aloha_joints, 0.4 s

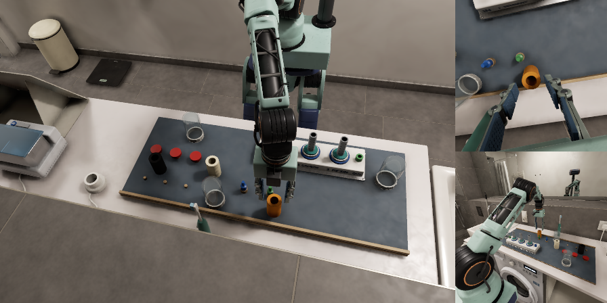R joints 10 52 27 63 -22 70 14, 662 43 118, 1 0 -100, -3 100 0, 55. Torso joints 419. Base. Camera 1085 81 914, -55 -19 -81, -20 97 -9
[0.174, 0.900, 0.477, 1.093, -0.392, 1.225, 0.241, 0.40, 0.419, 0.000, 0.000, 0.000]

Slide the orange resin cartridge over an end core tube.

[0.169, 0.939, 0.458, 1.127, -0.401, 1.152, 0.255, 0.40, 0.419, 0.000, 0.000, 0.000]
